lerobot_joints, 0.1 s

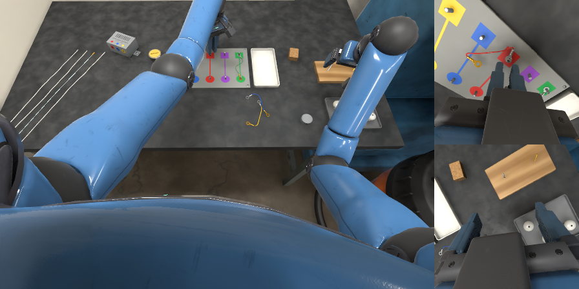R joints 8 30 112 0 -111 0, 629 -291 146, 51 -7 -86, -14 -99 0, 94. L joints -7 60 40 -4 -100 47, 729 147 54, 1 6 -100, 65 -76 -4, 14. Torso joints 520. Camera 88 11 642, 39 7 -92, 17 -98 0
{"right_j1.pos": 7.9, "right_j2.pos": 30.4, "right_j3.pos": 111.6, "right_j4.pos": 0.1, "right_j5.pos": -111.2, "right_j6.pos": 0.0, "right_grip.pos": 100, "left_j1.pos": -7.3, "left_j2.pos": 60.1, "left_j3.pos": 40.4, "left_j4.pos": -3.9, "left_j5.pos": -100.4, "left_j6.pos": 47.2, "left_grip.pos": 15, "t1.pos": 520.0}

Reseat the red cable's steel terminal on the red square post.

{"right_j1.pos": 7.9, "right_j2.pos": 30.4, "right_j3.pos": 111.6, "right_j4.pos": 0.1, "right_j5.pos": -111.1, "right_j6.pos": 0.0, "right_grip.pos": 100, "left_j1.pos": -6.4, "left_j2.pos": 59.6, "left_j3.pos": 40.5, "left_j4.pos": -1.2, "left_j5.pos": -99.7, "left_j6.pos": 49.0, "left_grip.pos": 15, "t1.pos": 520.0}
